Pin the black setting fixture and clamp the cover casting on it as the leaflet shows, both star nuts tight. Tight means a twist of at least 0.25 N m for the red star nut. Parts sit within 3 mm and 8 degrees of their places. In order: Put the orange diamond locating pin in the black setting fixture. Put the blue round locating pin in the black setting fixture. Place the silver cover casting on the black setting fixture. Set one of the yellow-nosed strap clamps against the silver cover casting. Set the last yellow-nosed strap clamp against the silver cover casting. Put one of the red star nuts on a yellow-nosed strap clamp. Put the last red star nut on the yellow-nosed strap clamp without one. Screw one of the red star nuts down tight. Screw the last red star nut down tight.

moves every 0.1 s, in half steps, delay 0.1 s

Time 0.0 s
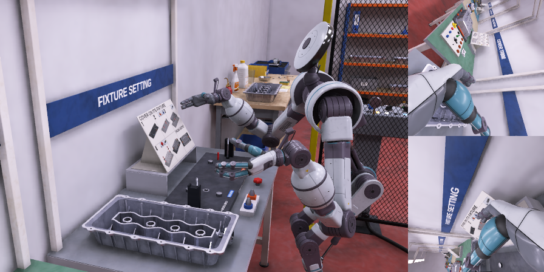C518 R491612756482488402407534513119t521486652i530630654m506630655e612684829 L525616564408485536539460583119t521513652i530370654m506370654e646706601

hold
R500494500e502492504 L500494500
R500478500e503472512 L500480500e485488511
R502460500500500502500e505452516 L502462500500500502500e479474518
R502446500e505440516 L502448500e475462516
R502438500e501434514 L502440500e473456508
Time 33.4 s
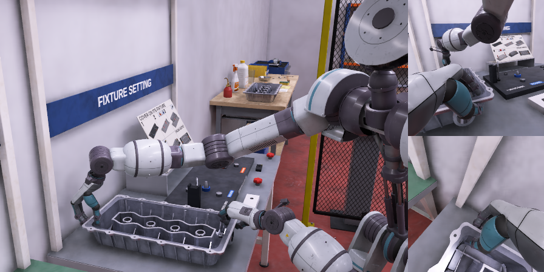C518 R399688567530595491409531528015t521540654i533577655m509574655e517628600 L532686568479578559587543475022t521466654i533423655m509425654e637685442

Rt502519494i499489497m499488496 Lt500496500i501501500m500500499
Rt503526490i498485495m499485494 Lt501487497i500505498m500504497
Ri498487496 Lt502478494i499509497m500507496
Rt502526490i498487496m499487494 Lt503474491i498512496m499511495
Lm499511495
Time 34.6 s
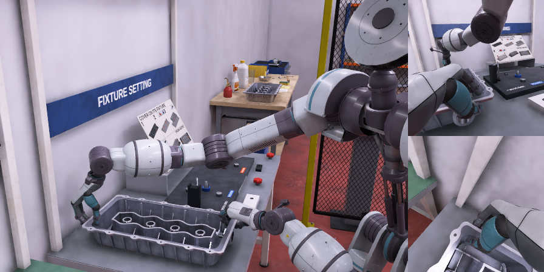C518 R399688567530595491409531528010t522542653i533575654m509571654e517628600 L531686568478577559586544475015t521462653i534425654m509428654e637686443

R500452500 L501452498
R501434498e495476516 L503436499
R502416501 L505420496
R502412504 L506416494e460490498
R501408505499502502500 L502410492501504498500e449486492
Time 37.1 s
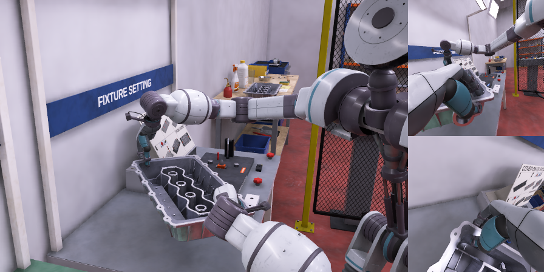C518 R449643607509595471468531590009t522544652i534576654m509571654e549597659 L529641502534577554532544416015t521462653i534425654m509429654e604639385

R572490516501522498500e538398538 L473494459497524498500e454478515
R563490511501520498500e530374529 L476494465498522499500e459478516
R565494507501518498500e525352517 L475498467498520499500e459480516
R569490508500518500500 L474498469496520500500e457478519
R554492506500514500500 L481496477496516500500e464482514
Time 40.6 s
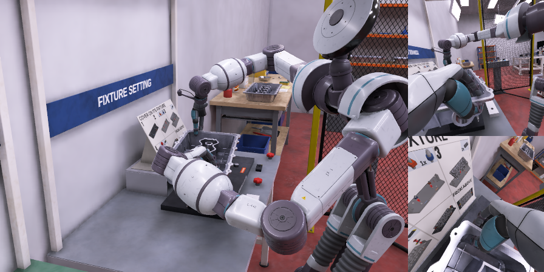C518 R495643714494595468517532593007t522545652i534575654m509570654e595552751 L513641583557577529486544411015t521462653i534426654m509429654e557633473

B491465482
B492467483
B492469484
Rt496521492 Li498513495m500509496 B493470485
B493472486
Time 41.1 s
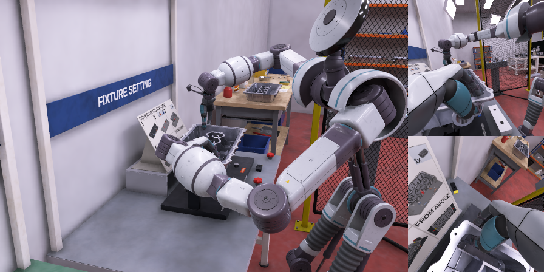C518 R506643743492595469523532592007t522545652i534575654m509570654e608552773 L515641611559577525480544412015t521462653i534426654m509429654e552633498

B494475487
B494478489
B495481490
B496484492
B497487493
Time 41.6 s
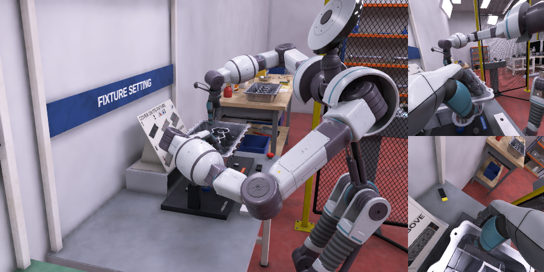C518 R514643762491595469527532591007t522545652i534575654m509570654e618552787 L517641630560577522476544413015t521462653i534426654m509429654e549633516

B498490495
B499493497
hold
hold
hold
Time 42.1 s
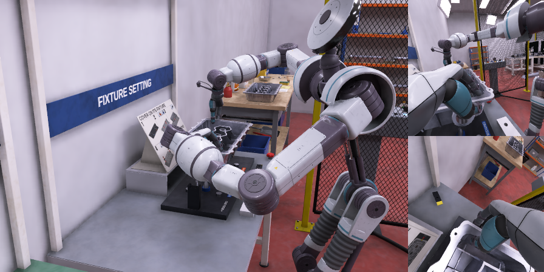C518 R517643769490595469529532590007t522545652i534575654m509570654e621552793 L518641637560577521474544414015t521462653i534426654m509429654e548633522

hold
hold
hold
R498502498502496498500 L499504496498498500500
R497514491503496496500 L502518490498498498500
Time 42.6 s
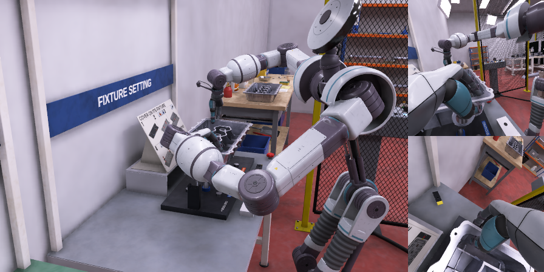C518 R517643769490595469529532590007t522545652i534575654m509570654e621552792 L518641637560577521475544414015t521462653i534426654m509429654e548633522

R498532489 L500536488499498496500
R497544493505498497500 L500548490
R498554498 L501558496
R500562500 L500562498e511518506
R502560502 L500558498e509514506
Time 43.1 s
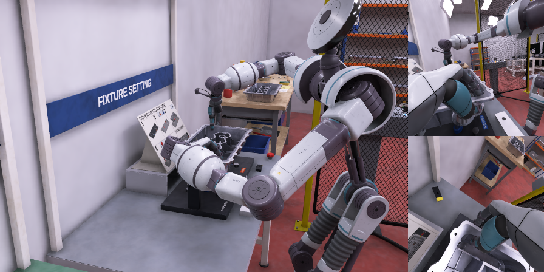C518 R517654767493595470529531591007t522545652i534575654m509570654e618565793 L518652635561576523477545414015t521462653i534426654m509428654e552638522

R502552500t495521492i497484494m500491496 L500552498e507512507
R502536500 L500538498e503508507
R502522500 L501524496e501504504
R502506500 L498508498e498498502
L500498498e496496499
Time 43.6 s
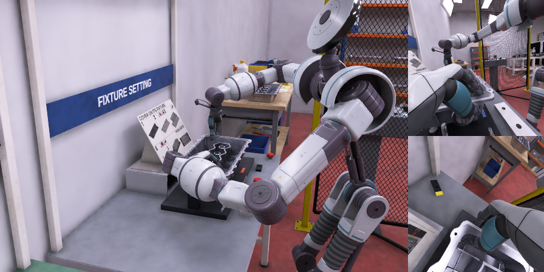C518 R517668767493595469529531591007t521544652i533575654m509570654e618575793 L518666635562575523477545414015t521462653i534426654m509428654e555643524

Le496496499
R502492500504498501500 Lt506472490
hold
hold
hold
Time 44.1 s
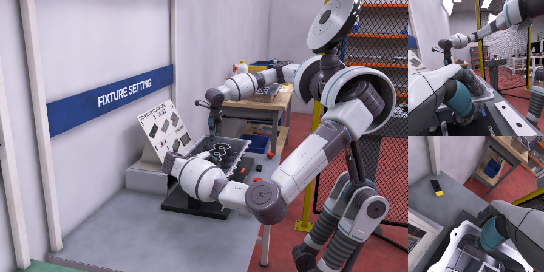C518 R517668767493595470529531591007t521544652i533574653m509570654e618576793 L518667635561576523477545414015t521462653i534425654m509428654e555643524

L501492496
R504490501 L501492496496502501500
L501492496
hold
hold
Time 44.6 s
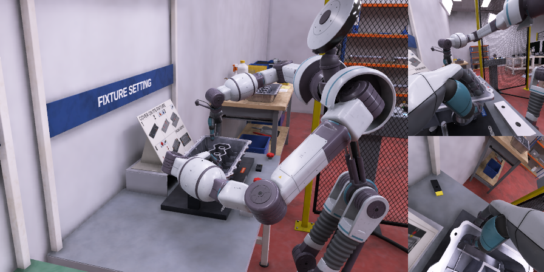C518 R517668767493595470529531591007t520544652i533574653m509569654e618575793 L518666635561576522476544413015t521462653i534425654m509428654e554642524

R502500502505498497500 L500500498498500500500
R502508502 L500508498498500498500
R502514502503498496500t498522492i498485495 L500516498
R502512502 L500514498
R502512500 L501514496498500500500t507473491
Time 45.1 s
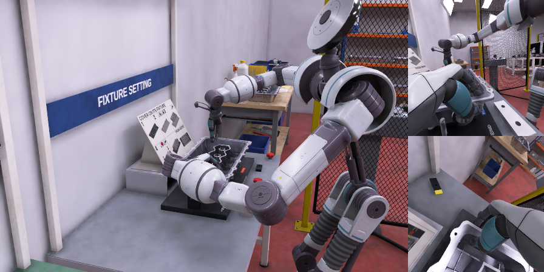C518 R517671767495595470529530591007t520544652i533574653m509569654e617580793 L518669635562575522477544413015t521462653i534425654m509428654e555644524

R504512501 L501514496
R504512501 L501514496e500500502
R502512502 L501514496e500498502
R502512502 L501514496e500500502
R502508502 L501512496e498500502
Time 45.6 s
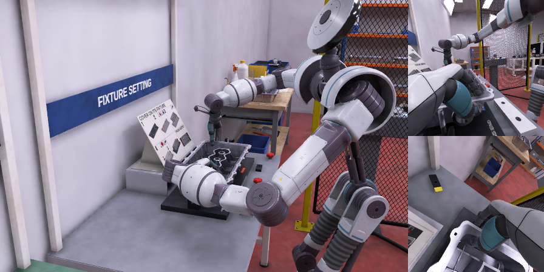C518 R517676767495595470529530591007t521544652i534574654m509569654e617585792 L518674635563574522478545413015t521462653i534425654m509428654e556645526

R504502501 Le498498500
hold
L501498496
hold
R502500500502498500500t499517494i498489496m500495498 L501502496t505479494i498511496m499508497
Rt499506498i499496499m500498499 Lt502493498i499504499m500503499
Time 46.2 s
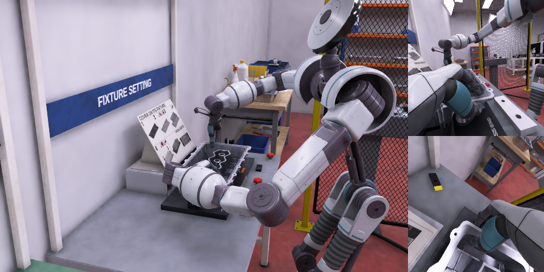C518 R517678768495595470529530591007t520544652i534574653m509569654e617586792 L518676635563574522478545413015t521461653i534425654m509428654e556646526

R502498500t500499500i500501500m500501500 L501500496498500500500t500501500i499500500m500499500
Li500499500
R500496500i500501500m500502500 Lt500501500
Rt500500499i500501500m500502500 Li500499500m500500499
R500496500t500498500i500503500m500504500 L500498498t501503500i500498500m500498500
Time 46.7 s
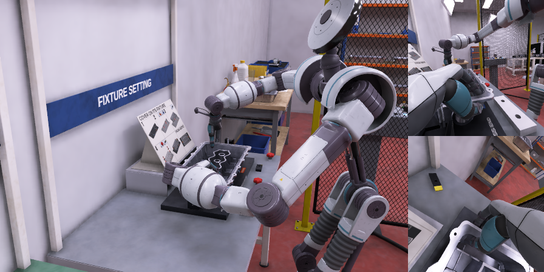C518 R517678768495595470529530591011t521541653i534576654m509570654e617587792 L518676635563574522478545413019t521463653i534422655m510425655e556646526

Rt500493500i500508500m500511500 Lt501507500i500494499m500491499
Rt501488500i500513500m500516500 Lt501511500i500490499m499485499
R500498498t501487501i500513501m500520500 Lt500511500i500488500m499485500
Rt501488501i500512501m500514501 Lt500509501i500490501m500489501
Rm500507501
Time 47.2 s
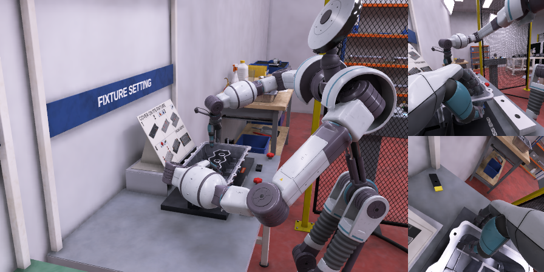C518 R517678768495596471528529591040t521529653i534590654m509590654e617586792 L518676635563574522478544413044t521475653i534411654m509410654e556646526

R500496500t500496500i500503500 L500496500t500502500m500498500
R500484502 L494486499
R501470506i500498500 L485474495
R502456511 L477462492e480476497
R502448512i500499500 L473454490
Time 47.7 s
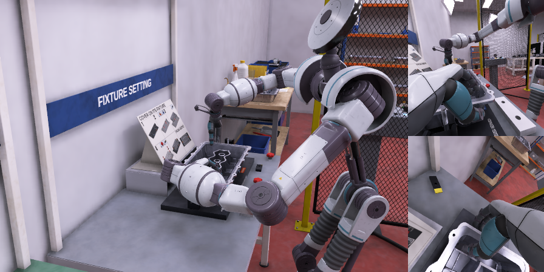C518 R517674768495596471528529591050t521523653i534594655m509593655e617583793 L516672634563575522478544413051t521478653i534407655m509407654e555645526

R500434512 L473440490
R502424511 L473430492
R503418509 L477422492
R501422508 L483422495e477466494
R501438506 L490440496e481472493
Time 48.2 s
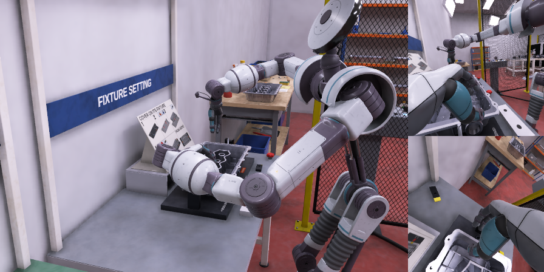C518 R518655771495596471528529591049t521523653i534593655m509593655e618565793 L510655632563575522478544413051t521478653i534407655m509407654e550637525

R501460504 L492458499
R500482502 L496480499
hold
hold
hold
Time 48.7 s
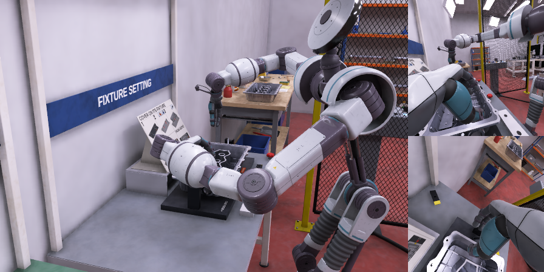C518 R518648772495596471528529591049t521523653i534593655m509593655e619557793 L509647631563575522478544413051t521478653i534407655m509407654e547633524

R500498500
hold
L500500502
R498500500 L498502502
hold
hold
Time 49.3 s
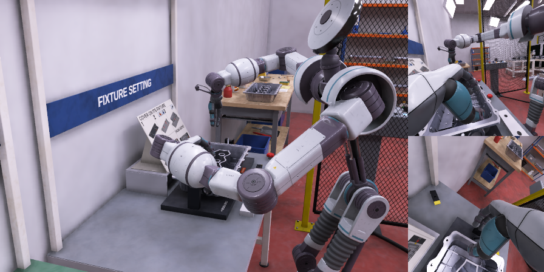C518 R518647772495596471528529591049t521523653i534593655m509593655e619558793 L508647631563575522478544413051t521478653i534407655m509407654e547633524

hold
hold
Rt500498500i499502500m500499499
Rt500491501i498511502m499487494
Rt500479502i495520502m498472476
Rt500471500i491529499m499464453
